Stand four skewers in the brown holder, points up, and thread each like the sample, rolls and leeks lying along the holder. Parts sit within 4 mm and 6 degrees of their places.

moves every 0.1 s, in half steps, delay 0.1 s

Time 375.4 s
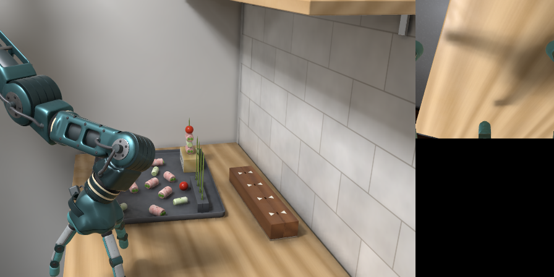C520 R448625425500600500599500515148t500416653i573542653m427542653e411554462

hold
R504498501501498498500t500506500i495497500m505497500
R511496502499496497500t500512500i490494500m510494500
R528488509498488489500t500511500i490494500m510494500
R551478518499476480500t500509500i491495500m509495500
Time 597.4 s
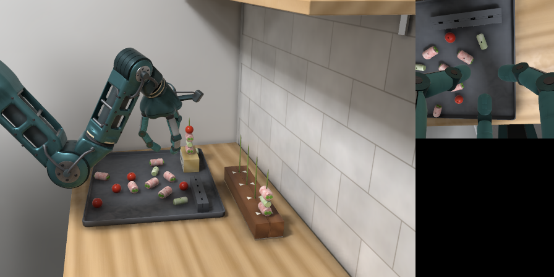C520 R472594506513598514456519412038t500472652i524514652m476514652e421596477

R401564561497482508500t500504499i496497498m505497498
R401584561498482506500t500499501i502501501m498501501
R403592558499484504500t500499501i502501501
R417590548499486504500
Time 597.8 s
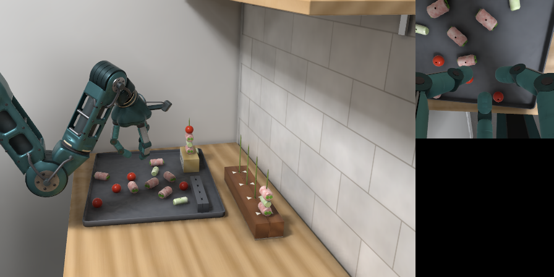C520 R450606519507599513467515407031t500475652i520512651m480512651e403604481

R437580537501490503500m498501501
R462558525501494503500
R481532511502496501500
R495512504
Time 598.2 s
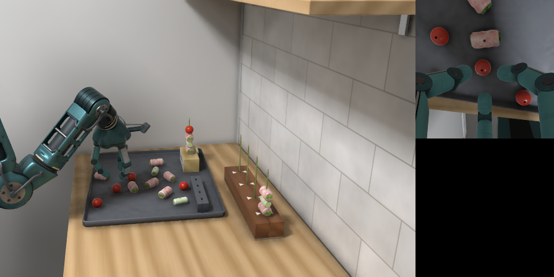C520 R436623527503599513474513404036t500474652i523513652m477513652e385609476

R499504502
R500500500500500500500
hold
R500500500
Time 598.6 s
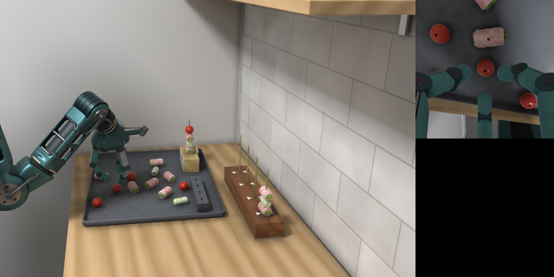C520 R435625527503599514475514404036t500474652i523513652m477513652e383609476

R500510500
R501520503
R499532504
R499538504
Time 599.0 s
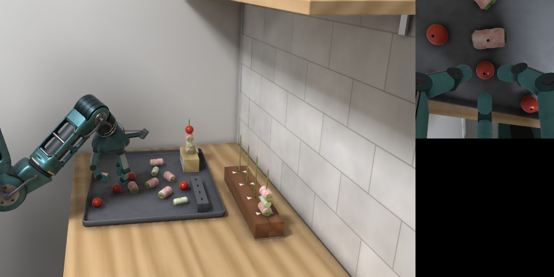C520 R435628528503599514475514404036t500474652i523513652m477513652e382610475

R499536502
R499530502t500503500i499499500m502499500
R500518500t500509500i494496500m507496500
R500510500t500512500i491495500m510494500
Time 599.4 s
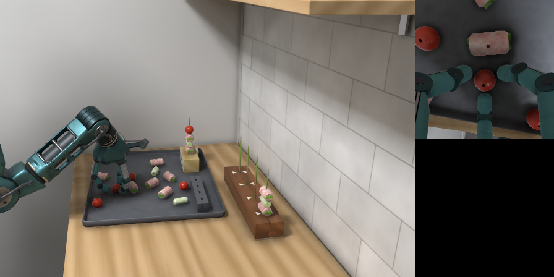C520 R435635528503599513475514404034t500475653i522513652m478513652e379610473

R500502500500500500500t500511500i490494500m511494500
R500500500t500501499i496498500m501499499
Rt500503497i496498497m505497496
Rt500504497i496497496
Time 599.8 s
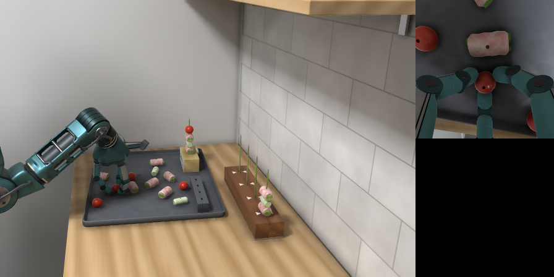C520 R435635528503599513475514404022t500481653i517510654m483510654e378610473

Rt500504498i497498497
R500490500m504498499
R501474498
R512446496500502500500
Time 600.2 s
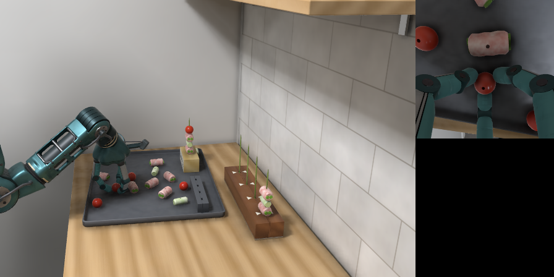C520 R435634528503599513475514404022t500482652i517510652m483510652e379610473

R527420489500504500500
R555404476500510500500m505497498
R580398464498518499500
R601396455498522499500
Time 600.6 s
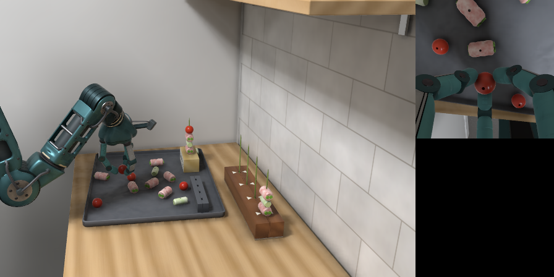C520 R443617525504599514470514406022t500482652i517510652m483510653e389608478

R613398451498522499500i496497499
R617412449498524499500
R615428447498524499500
R612456448498524499500
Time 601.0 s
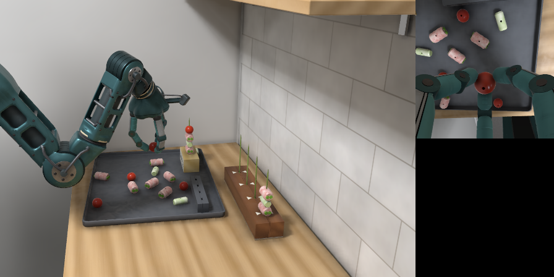C520 R467597514507599512454514412022t500482652i517510652m483510653e416598482

R614480449498524499500
R614496449498524496500
R617500449498524496500
R617502449498524496500
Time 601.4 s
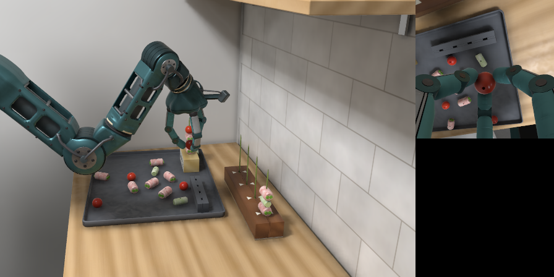C520 R492592503509599509440513421022t500482652i517510652m483510653e431588478

R617502449499524494500
R614502449499524494500
R610502451499524494500
R597502457498520496500
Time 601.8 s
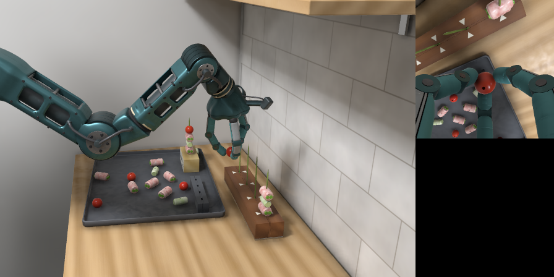C520 R516592491512599507427513433022t500482652i517510652m483510653e441577474

R578502466498516496500
R551502479499512494500
R526502491
R511502498499502497500
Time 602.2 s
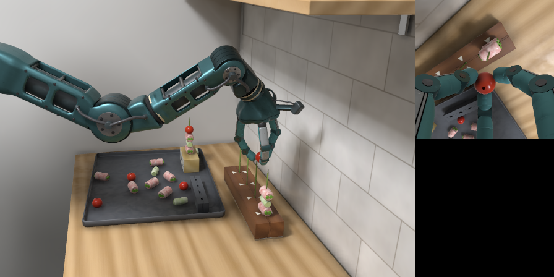C520 R531592485514599505420514441022t500482652i517510652m483510653e449566471

hold
hold
R499502502i496497498m504497498
hold
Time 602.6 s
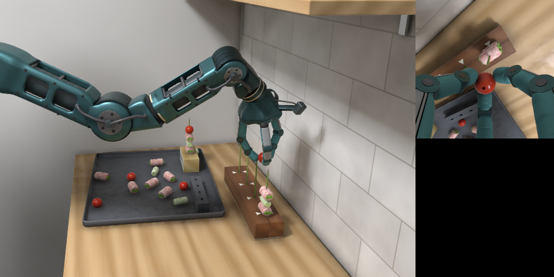C520 R532592484514599505420514442022t500482652i517510652m483510653e449565471

R503502499
R506504499
R511506495501500498500
R514506493499500497500i496496498m504497498
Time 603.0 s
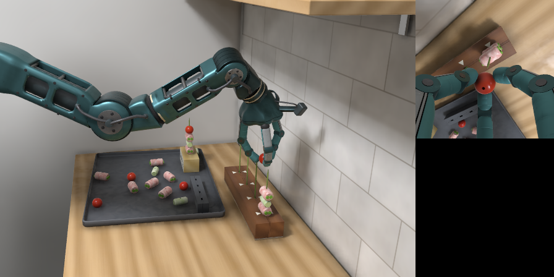C520 R532593484514599505420514442022t500482652i517510652m483510653e449565471

R513504492i497496498m504497498
R508504496i497496498m504497498
R504506498501502498500i497496498m504497498
R500506500i497496498m504497498
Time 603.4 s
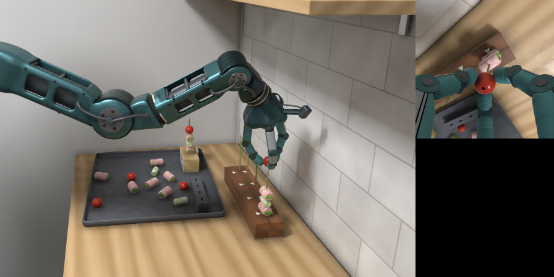C520 R535594483515599504420515442022t500482652i517510652m483510653e450563470

R500508500i497496498m504497498
R500508500i497496498m504497498
R500506500i497496498m504497498
Ri497496498m504497498
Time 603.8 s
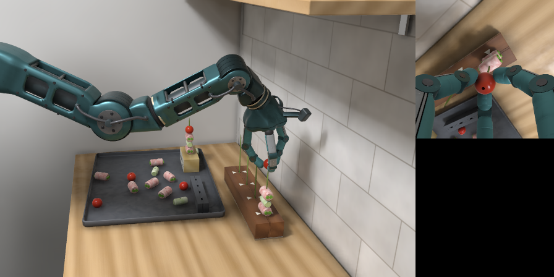C520 R535596483516599505420516442022t500482652i517510652m483510652e449564470

Ri497496498m504497498
Ri497496499m504497498
Ri497496499m504497498
Ri497496499m504497498
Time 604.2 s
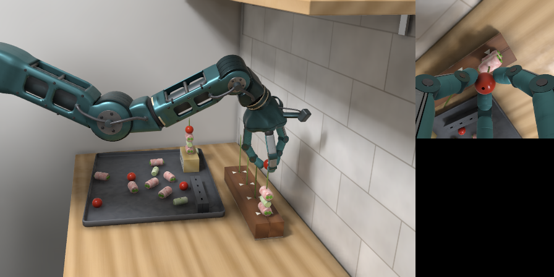C520 R535596483516599505420516442022t500482652i517510652m483510652e449565470

Ri496496498m504497498
Ri496496498m504497498
Ri496496498m504497498
R500502500i497496498m504497498
R497508501i497496498m504497498
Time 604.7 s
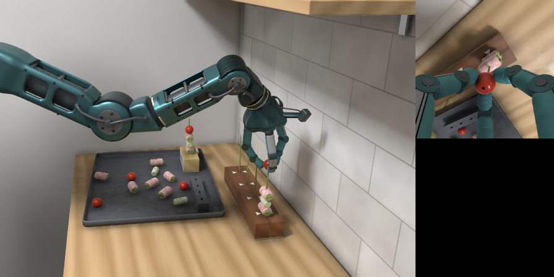C520 R535596483516599505420516442022t500482652i517510652m483510652e449565470

R497520501i497496498m504497498
R497538501i497496498m504497498
R496554499i497496498m504497498
R496548499i497496498m504497498
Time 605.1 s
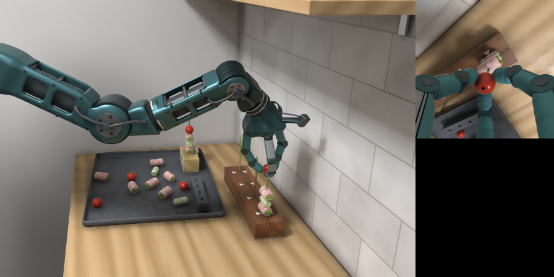C520 R534600483516599505420516442022t500482652i517510652m483510652e448567470

R498532499t500503499i497497499m503497499
R501514498t500501500i499499500m501499500
R500506500t500499500i501500500m499500500
R500502500t500499500m499501500
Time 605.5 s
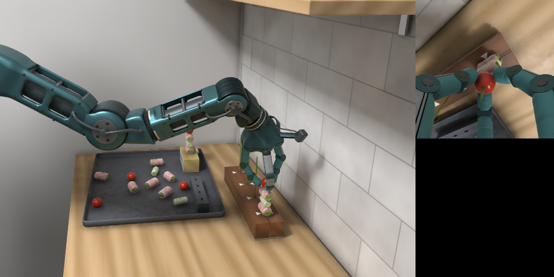C520 R534608483516599505420516442022t500481653i518510652m483510653e446570470

Rt500498500i502501500m498501500
Rt500498500i502501500m498501500
Rt500495500i504502500m496502500
Rt500495500
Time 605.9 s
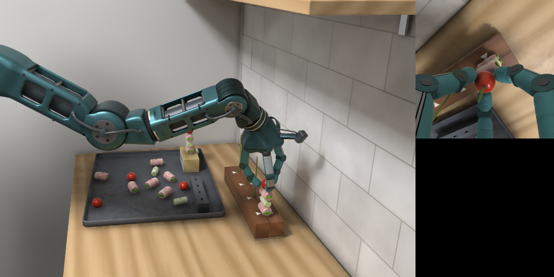C520 R534608483516599505420516442026t500479653i519511652m481511653e446570470

Ri502501500
hold
R500490500t500494500i505503500m495503500
R500476500
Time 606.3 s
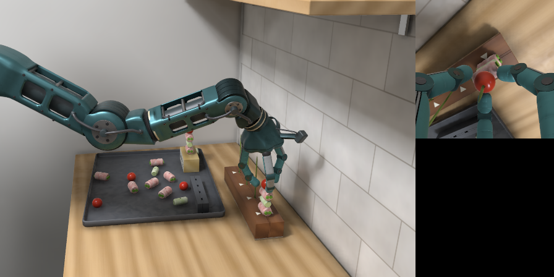C520 R534608483516599505420516442034t500474653i522513652m478513653e446570470

R499454502498498499500
R496438502496496499500
R488448507486488493500
R479472513476478486500
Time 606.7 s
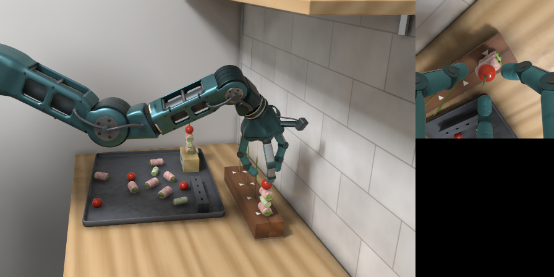C520 R534599483517599504421515441045t500469653i527515652m473515653e448567470

R468492522460466478500
R459498528447456471500
R453504531441450470500
R449504529438450470500
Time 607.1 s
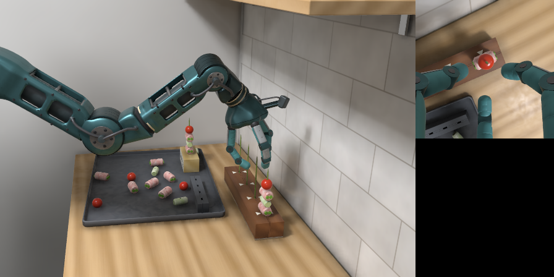C520 R528596486534593483439508421045t500469653i527516652m473515653e441577477

R449504529436450469500
R450504527435450471500
R450506527434450472500
R450506527434452472500
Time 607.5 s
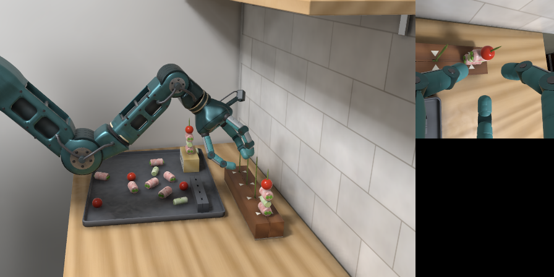C520 R518596492563568463471477407045t500469653i527516652m473515653e425592483

R450504527434452472500
R452504525433452474500
R450504524432452476500
R450504524431454477500
